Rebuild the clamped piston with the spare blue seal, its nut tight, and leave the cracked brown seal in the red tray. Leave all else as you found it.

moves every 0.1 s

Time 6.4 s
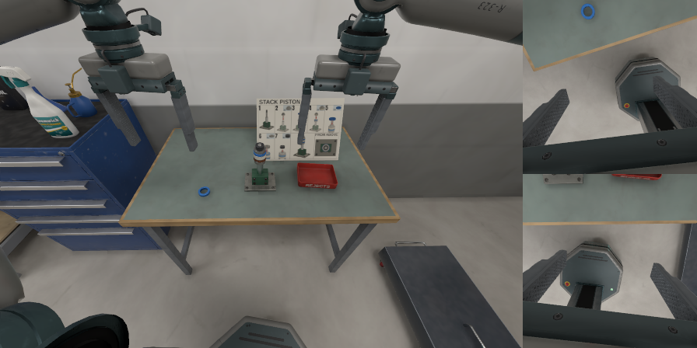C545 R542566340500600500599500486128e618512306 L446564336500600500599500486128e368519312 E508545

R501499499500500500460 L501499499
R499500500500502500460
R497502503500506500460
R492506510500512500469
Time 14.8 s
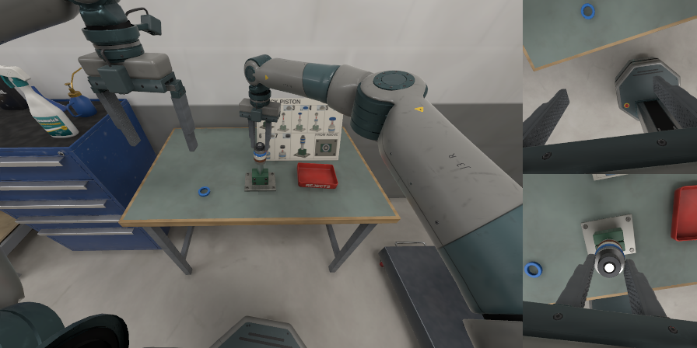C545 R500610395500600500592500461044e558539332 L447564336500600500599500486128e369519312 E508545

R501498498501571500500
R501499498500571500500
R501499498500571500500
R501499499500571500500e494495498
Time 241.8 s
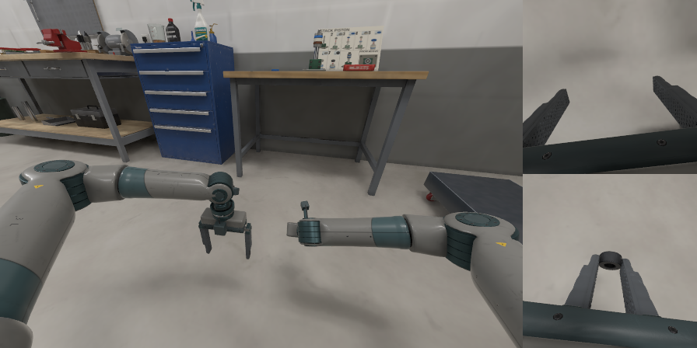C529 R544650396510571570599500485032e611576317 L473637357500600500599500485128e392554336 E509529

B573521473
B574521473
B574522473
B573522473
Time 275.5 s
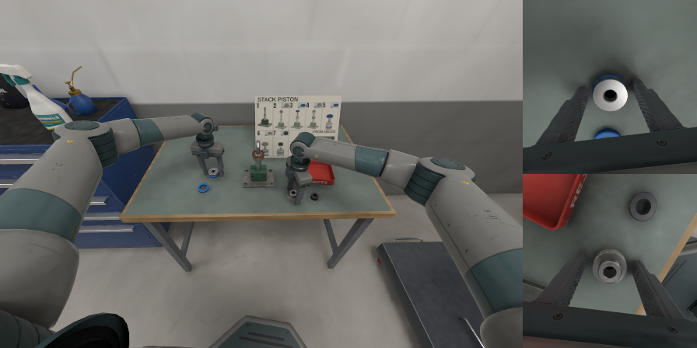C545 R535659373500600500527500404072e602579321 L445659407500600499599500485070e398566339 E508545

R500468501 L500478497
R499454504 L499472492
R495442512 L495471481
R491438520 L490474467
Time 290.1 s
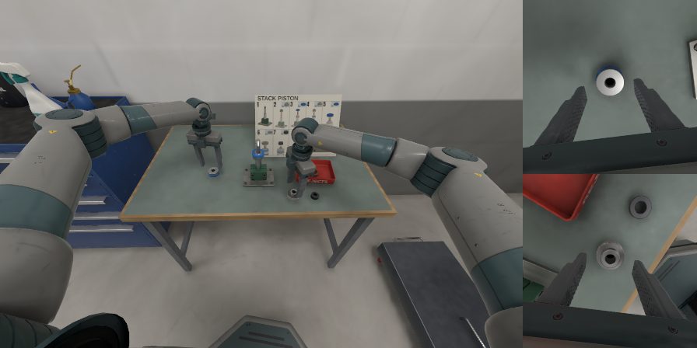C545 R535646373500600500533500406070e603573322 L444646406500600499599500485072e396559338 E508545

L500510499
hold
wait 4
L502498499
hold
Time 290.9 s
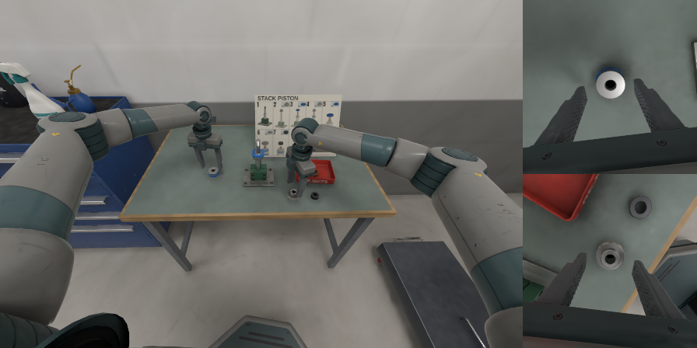C545 R535647373500600500533500406070e603573322 L444648406500600500599500485072e396561338 E508545

hold
hold
hold
R501505499 L501503499
R501512499 L501509499
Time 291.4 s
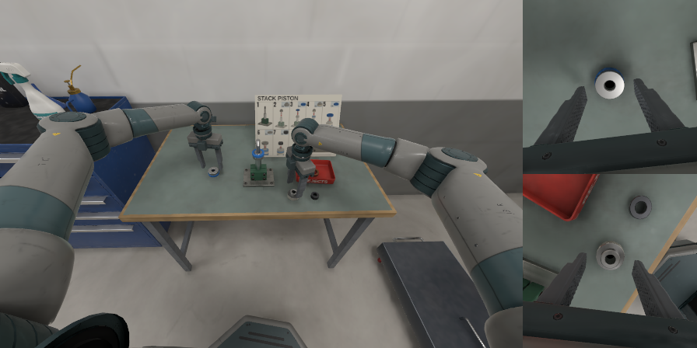C545 R535647373500600500533500406070e603573322 L445649406500600500599500485072e396561339 E508545

R501521499 L501518499
R501526499 L500522499
R501525499 L501521499
R501519499 L501516499
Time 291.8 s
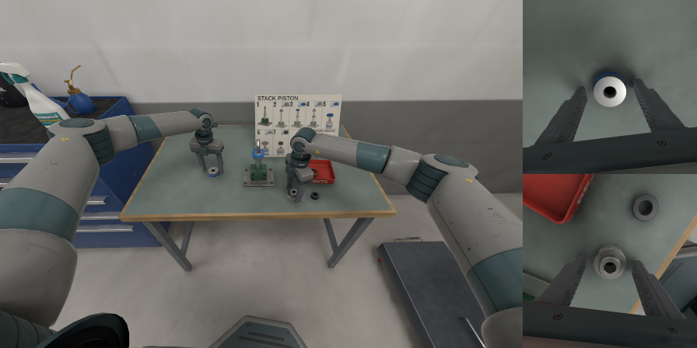C545 R535656373500600499533500406070e602578321 L445656406500600500599500485072e397565339 E508545

R500510499 L501509499
L500504498
hold
hold
hold
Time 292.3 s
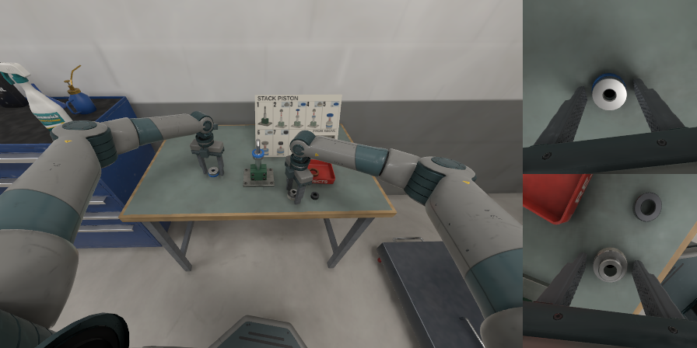C545 R535658373500600500533500406070e602579321 L445658406500600500599500485072e398566339 E508545

R501499499500500500465
hold
hold
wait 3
R501495499
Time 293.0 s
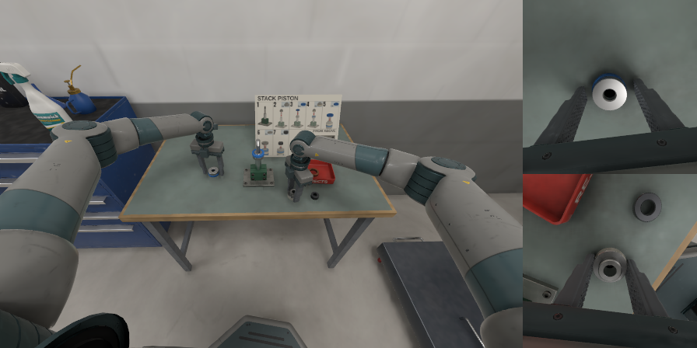C545 R535658373500600500533500406047e602579321 L445658406500600500599500485072e398566339 E508545

R501489499
R500475500
R499458500
R496442502
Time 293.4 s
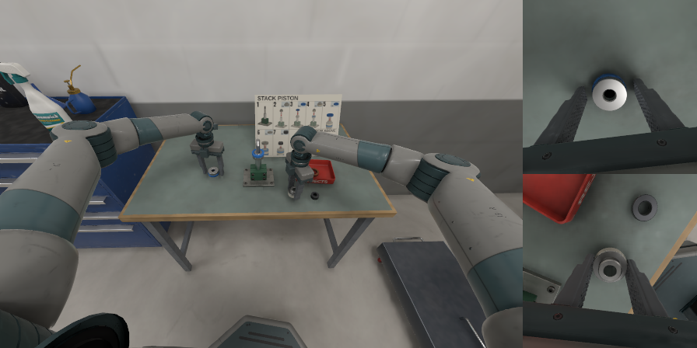C545 R535652373500600500533500406047e603576321 L445658406500600500599500485072e398566339 E508545

R492433505
R486431508
R481432512
R476435516
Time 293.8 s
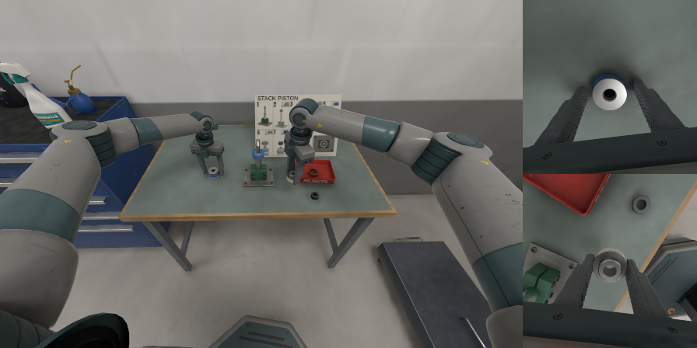C545 R531630376499600500533500406047e600564325 L445658406500600500599500485072e398566339 E508545

R470438520
R465442524
R460447527
R456452530
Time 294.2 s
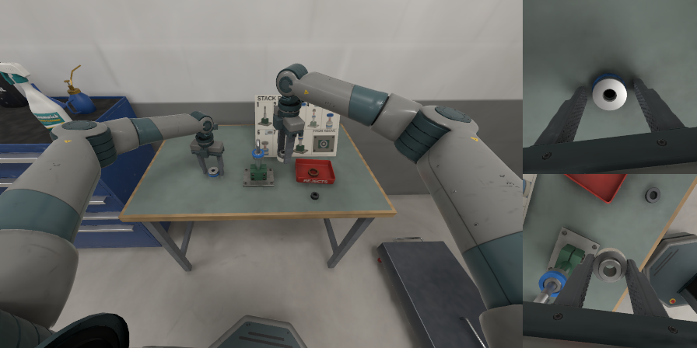C545 R520611384500600499533499406047e585552330 L445658406500600500599500485072e398566339 E508545

R453459532
R452467533
R454477532
R463488526
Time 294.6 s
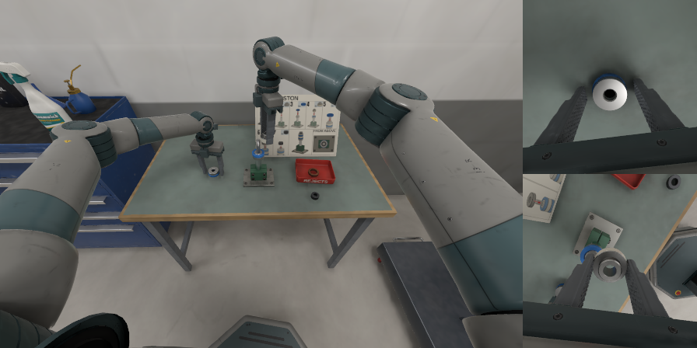C545 R504599395499600498533498406047e561543332 L445658406500600500599500485072e398566339 E508545

R477500516
R490505508
R499505502
hold
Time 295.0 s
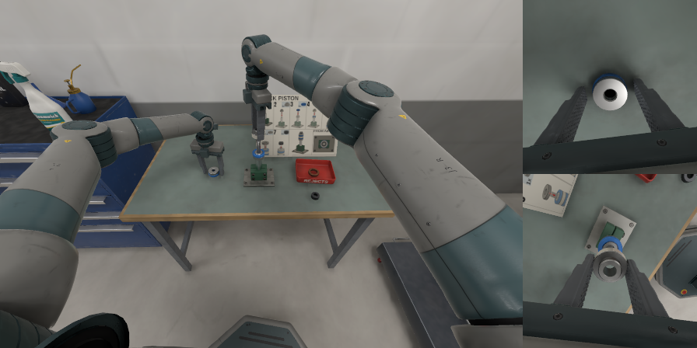C545 R498600399500600499533499406047e549543331 L445658406500600500599500485072e398566339 E508545

hold
hold
hold
hold
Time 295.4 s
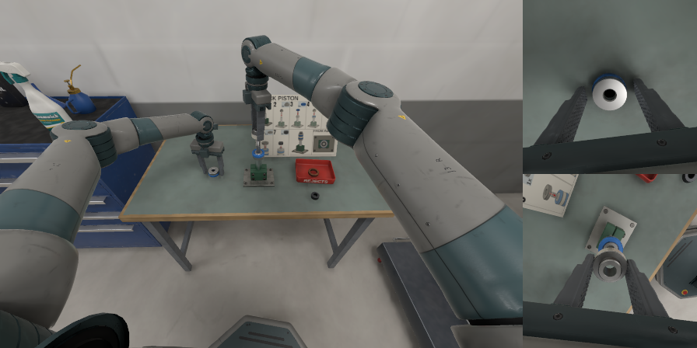C545 R498600400500600500533500406047e549543331 L445658406500600500599500485072e398566339 E508545

R502499497
hold
hold
R501498497
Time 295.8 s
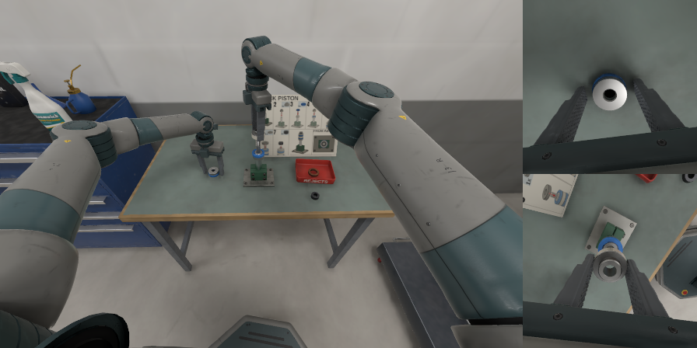C545 R498600399500600500533500406047e549543331 L445658406500600500599500485072e398566339 E508545

hold
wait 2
R502502498
R501507497
R501512497
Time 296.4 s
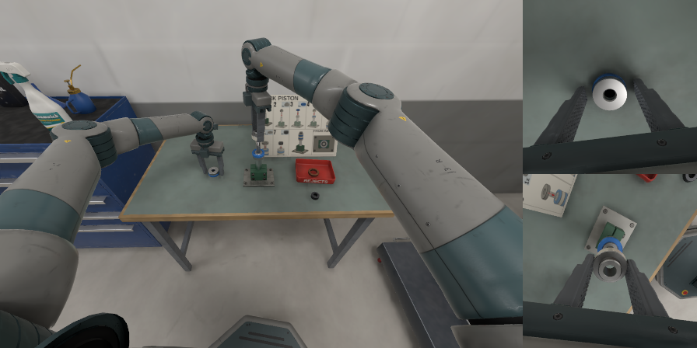C545 R498602399500600500533500406047e550544331 L445658406500600500599500485072e398566339 E508545

R501514497
R502520498
R502527498
R501532498
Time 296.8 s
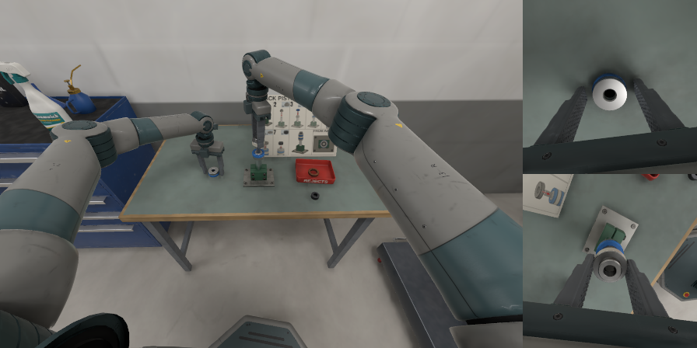C545 R498610399500600499533500406047e551548332 L445658406500600500599500485072e398566339 E508545

R501531498
R501525498
R501517498
hold
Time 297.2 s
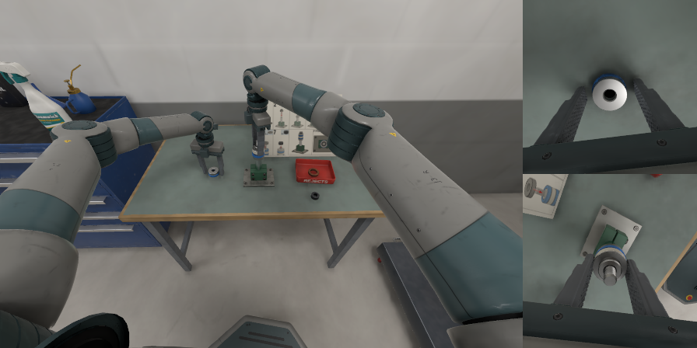C545 R498618399500600499533500406047e551553332 L445658406500600500599500485072e398566339 E508545

hold
R501499498
hold
hold
R501500498500500500520 L501499499500500500465
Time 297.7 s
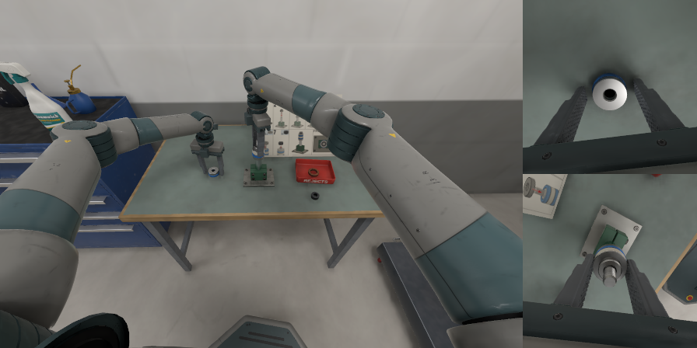C545 R498619399500600500533500406048e551554332 L445658406500600500599500485072e398566339 E508545

hold
hold
hold
R501495498 L500496499
R501488498 L500492499
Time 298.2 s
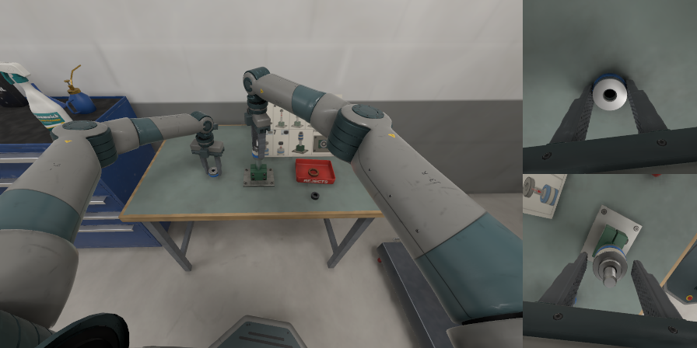C545 R498619399500600499533500406067e551554332 L445658406500600500599500485049e398566339 E508545

R501475498500499500500 L501483499
R502460497500498500500 L502473498
R508451494 L504461498e500481502
R518447490501498500500 L508450497e501476503
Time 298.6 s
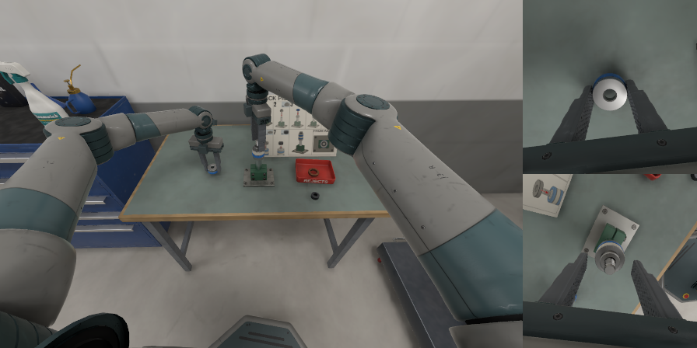C545 R499608399500600499535500406067e551548332 L445651406500600500599500485049e397563338 E508545

R533458483500498500500 L514442497e505470504
R548474477500498500500 L521439496
R559494473500498500500 L528438495
R563512470 L534442494
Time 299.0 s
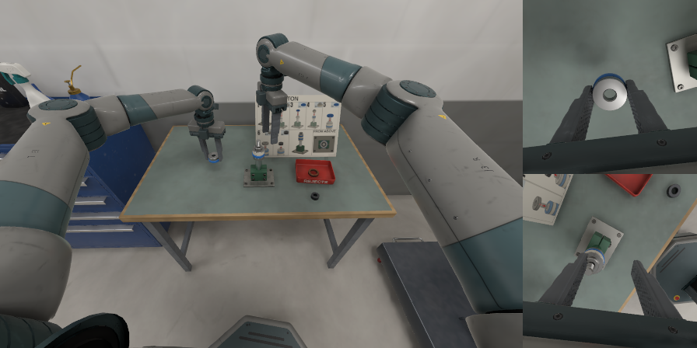C545 R512598393500600501537501407067e570543332 L451632406500600500599500485049e398553339 E508545

R562525470499498501500 L539445493
R560532470 L542447494
R557538472498498500500e561532484 L547451492e534474511
R555542473499498500500 L550455492
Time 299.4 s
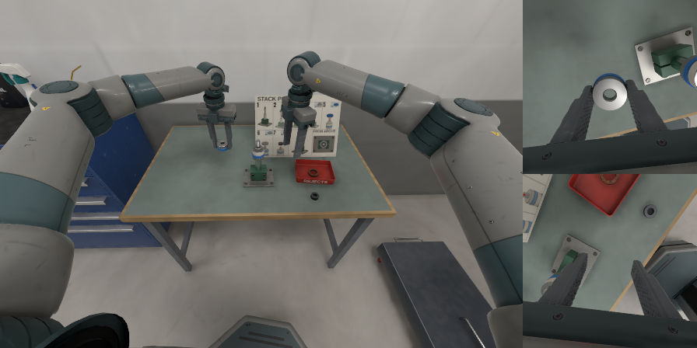C545 R531607384499600501538501408067e595550327 L464615404500600500599500485049e405545342 E508545

R551547475499498500500 L553459492
R548550476499498500500 L556462492
R544553478499498500500 L557467491
R540556479 L555474491
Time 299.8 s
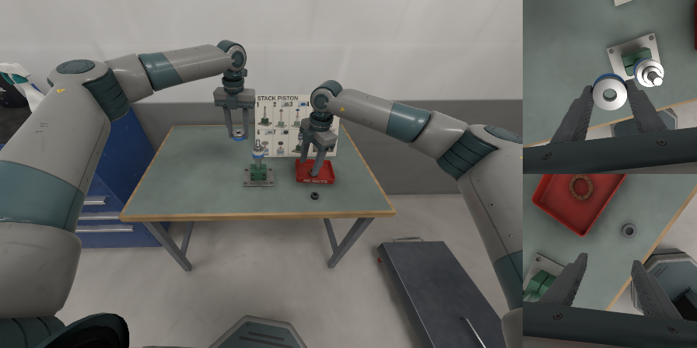C545 R547623377499600500541500409067e611560320 L482602402500600500599500485049e418537345 E508545

R534559483500498500500 L548483492e541491506
R526560486500498500500 L539491493
R517554491 L527499495
R509541494500498500500 L515505497
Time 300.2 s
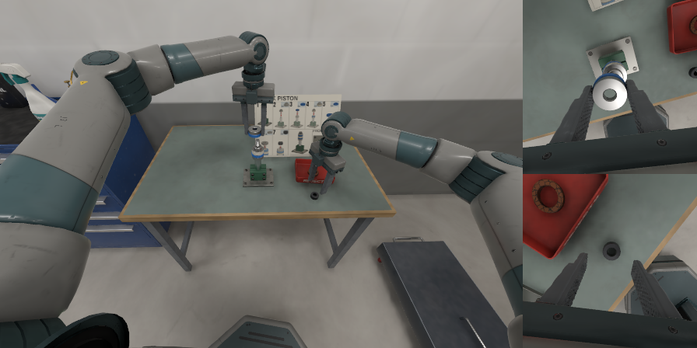C545 R557643372499600500543500410067e619571314 L496598400500600500599500485049e429534347 E508545

R502525497 L506506498
R500512499 L501504499
hold
hold
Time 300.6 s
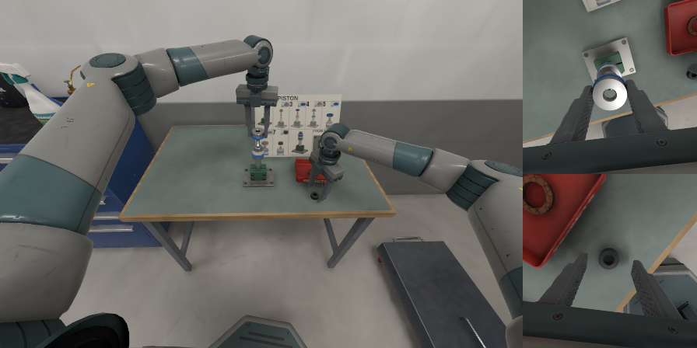C545 R558650371499600500544500410067e619575312 L498600399500600500599500485049e430536347 E508545

hold
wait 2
L498499498
R498498500
hold
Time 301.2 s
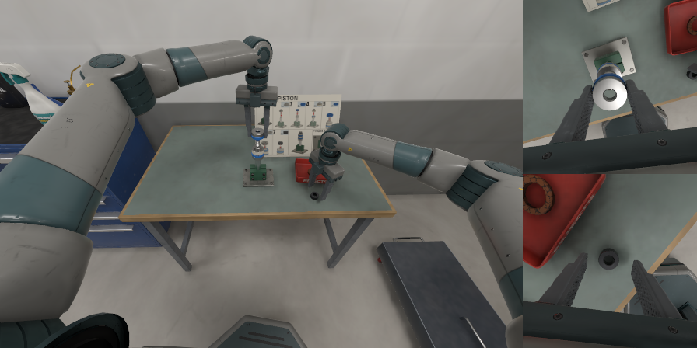C545 R558650372499600500544500410067e619575313 L498600399500600500599500485049e430536347 E508545

hold
hold
hold
R500503499500500500491 L499504499
R500508499 L499510499
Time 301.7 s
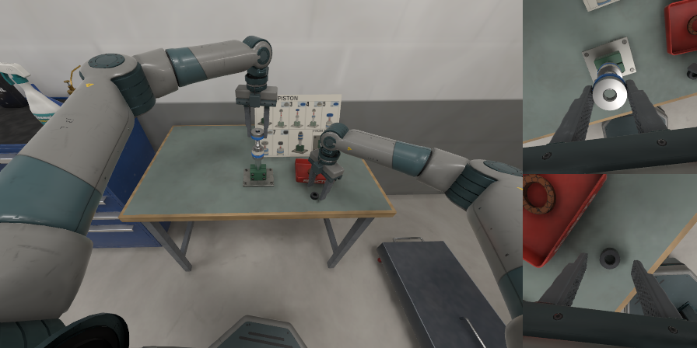C545 R557650372499600500544500410058e619575313 L498600399500600500599500485049e430536347 E508545

R500514499 L499515499
R499517500 L500517499
R499517500 L500518498
R499514499 L500518498
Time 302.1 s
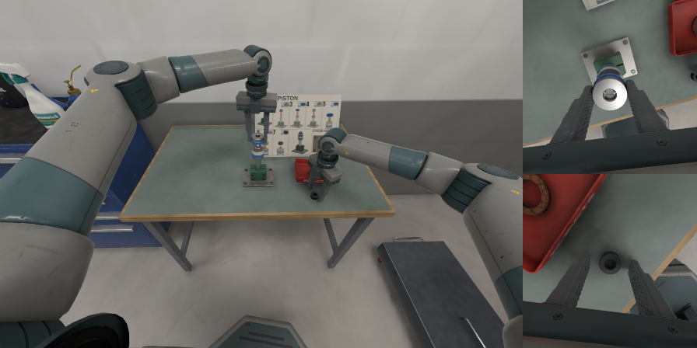C545 R557655372499600500544500410058e618577313 L498606399500600499599500485049e429539348 E508545

L499517498
L499516498
L499514498e503506501
R500499499 L500512499e504506501
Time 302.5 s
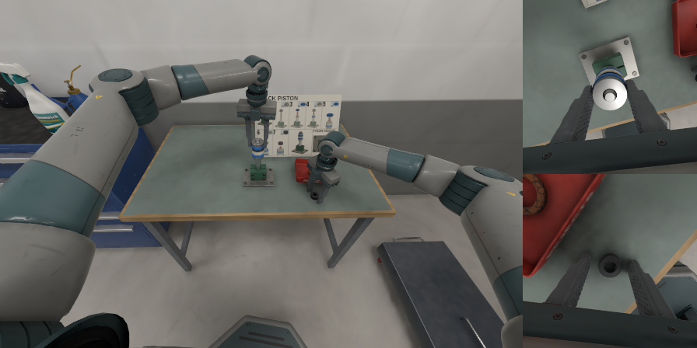C545 R557658372499600500544500410058e618579312 L497612399500600500599500485049e429543348 E508545

L500507499
hold
hold
hold
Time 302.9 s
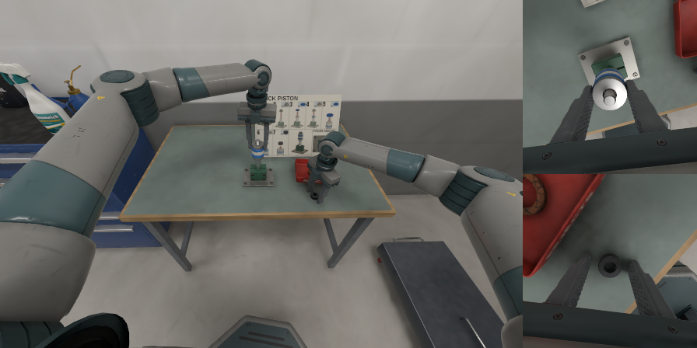C545 R557658372499600500544500410058e618579313 L498614399500600500599500485049e429543348 E508545

R500499499500500500462 L499500499500500500521
hold
hold
hold
R499495499500498499500 L500495498
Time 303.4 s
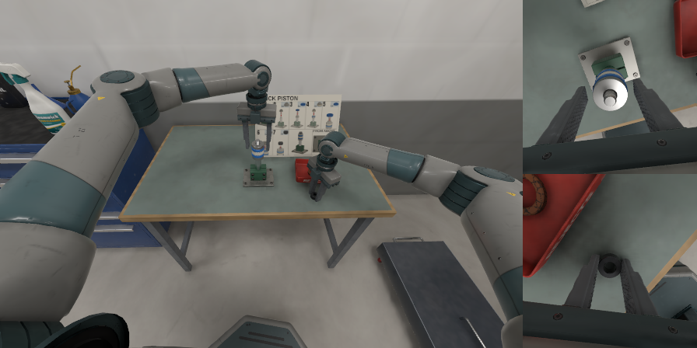C545 R558658372499600500544500410033e618579312 L497615399500600500599500485070e429543348 E508545

R499488499500495499500 L500489498
R497475500500490500500 L498476498
R495459501500485500500 L495463499
R488446504500481500500 L484456498
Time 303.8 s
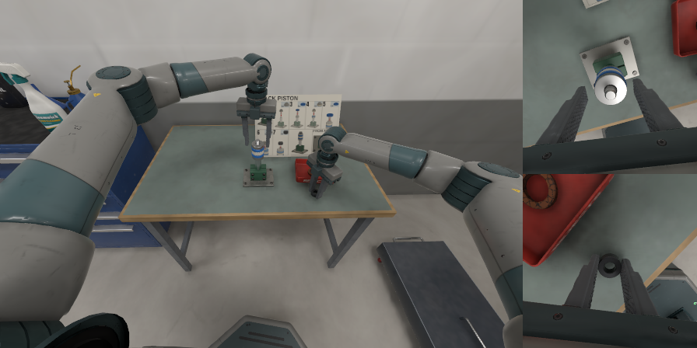C545 R557652372500600499552500415033e618575313 L497609399500600500599500485070e428540348 E508545

R478439509500478500500 L467458497e477479493
R468440513500478500500 L450468497e462485490
R460443517500478500500 L437481497e453491488
R455446519500478500500 L431491497e450499487
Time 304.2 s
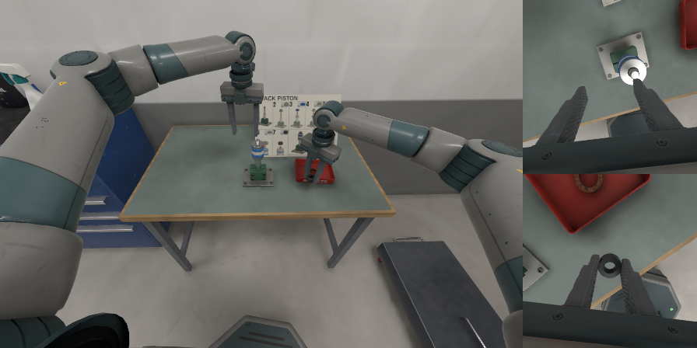C545 R548632376499600499572500430033e612564319 L484597399500600500599500485070e417534345 E508545

R452449521500478500500 L429499496e448502484
R451452522500478500500 L429501496
R449455522501478500500 L430503496
R448457523501478500500 L432502496
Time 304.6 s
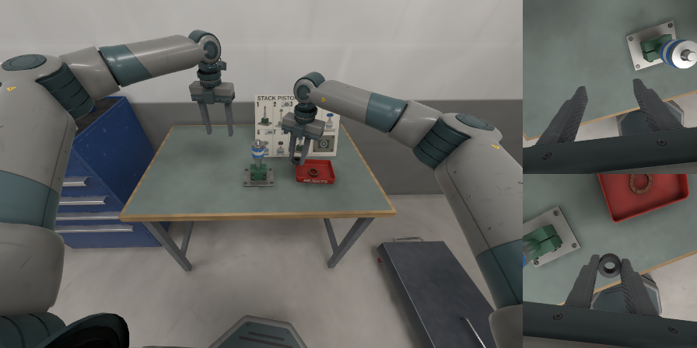C545 R532616384500600499587500451033e595555327 L460597398500600500599500485070e399535338 E508545

R446459523501478500500 L435501496
R445461524501478500500 L445499496
R444464525501478500500 L458498497e478501487
R445470524501478500500 L475497498
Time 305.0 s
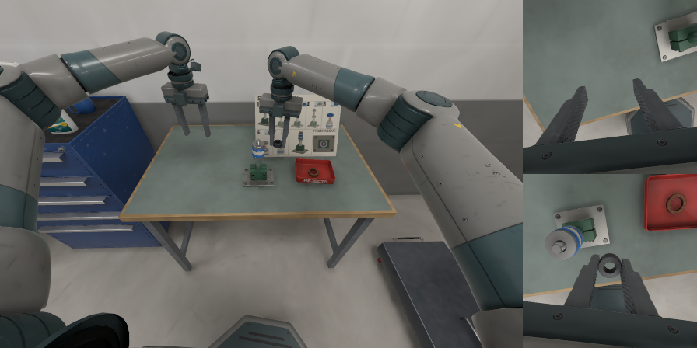C545 R514603392500600499597500475033e573546332 L441598397501600500599499485070e386537332 E508545

R449478523501479500500 L488497499
R460490517501481500500
R475501511502484500500
R489507505502488500500
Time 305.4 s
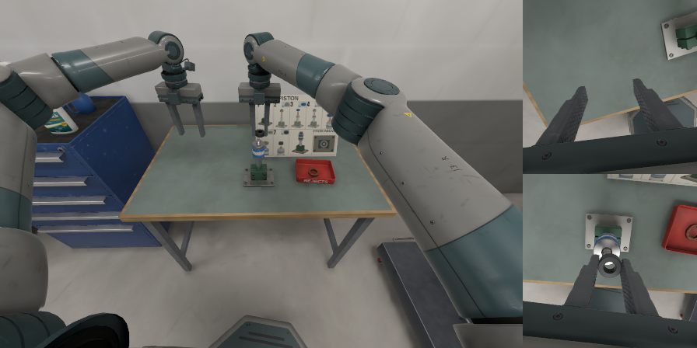C545 R499598399500600498600500497033e550542331 L438597397500600500599500485070e385536331 E508545

hold
hold
hold
hold
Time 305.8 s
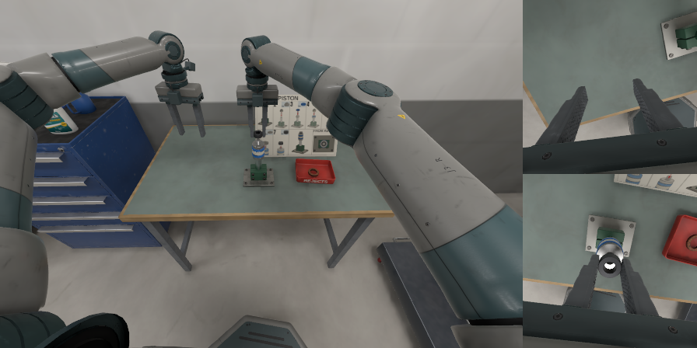C545 R498600400500600500600500503033e548542331 L438597397500600500599500485070e385536331 E508545

hold
L501499498
R502499497
R503499496
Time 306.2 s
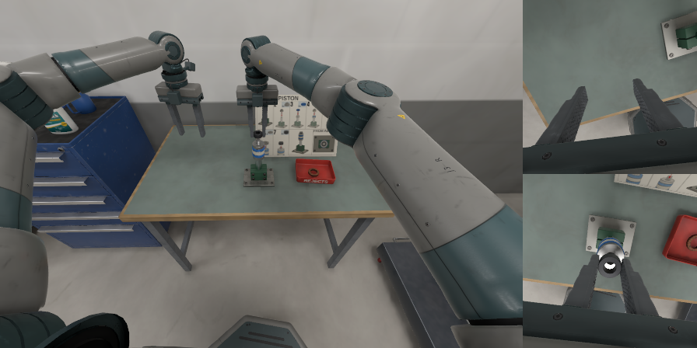C545 R498600400500600500600500503033e549542331 L438597397500600500599500485070e385536331 E508545

hold
R502499497
hold
hold
R501503498
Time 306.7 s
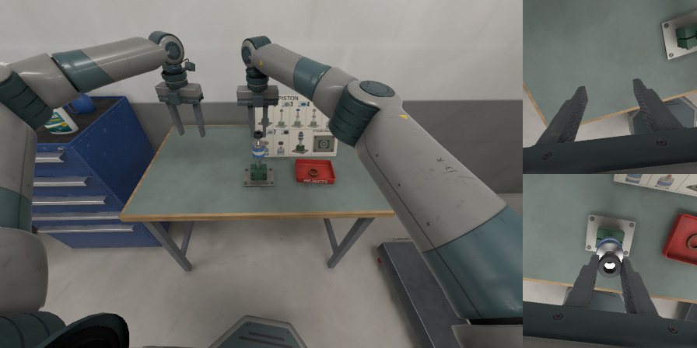C545 R498600399500600500600500503033e550543331 L438597397500600500599500485070e385536331 E508545

R501508498
R502512498
R502514498
R502513498
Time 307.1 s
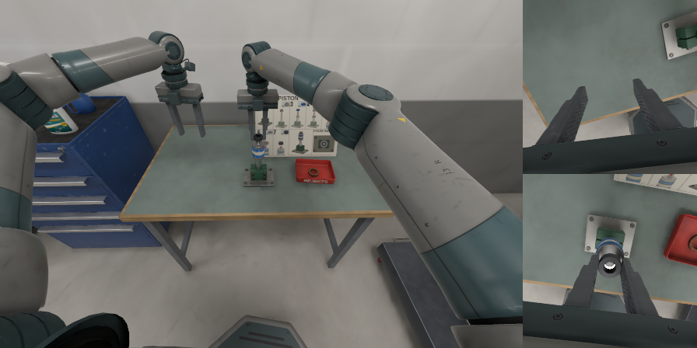C545 R499604399500600500600500503033e550545331 L438597397500600500599500485070e385536331 E508545

R501512498
hold
R501503498
hold
